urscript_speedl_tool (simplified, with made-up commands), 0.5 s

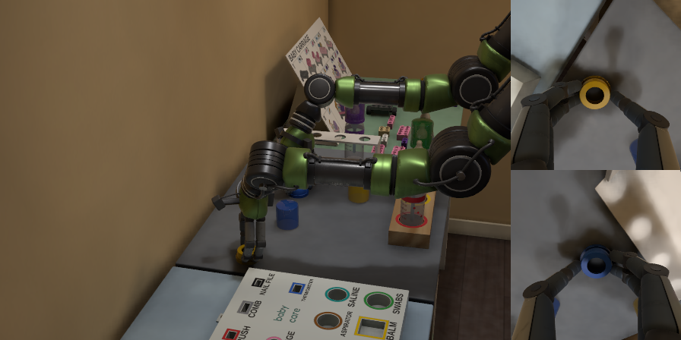R 67 808 1518, 0 100 0, 80 0 60, 39, tips 0 -29 146, 12 27 147, -12 27 147. L -52 807 1246, -14 99 -2, -23 -1 97, 39, tips 0 28 145, 12 -28 146, -12 -28 147. Base. Camera 831, -2 45 89, 100 5 0

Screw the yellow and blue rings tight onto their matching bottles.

right: speedl(in_tool([0.001, 0.001, -0.050, 0.00, 0.00, 0.00]), a=5)
right: rq_move(211)
right: set_thumb([0.000, 0.019, -0.007])
right: set_index([0.000, -0.011, -0.004])
right: set_middle([0.000, -0.010, -0.003])
left: speedl(in_tool([-0.025, 0.005, -0.037, 0.00, 0.00, 0.00]), a=5)
left: rq_move(211)
left: set_thumb([0.000, -0.017, -0.006])
left: set_index([0.000, 0.010, -0.003])
left: set_middle([0.000, 0.012, -0.004])
set_base([0.000, 0.000, 0.000])
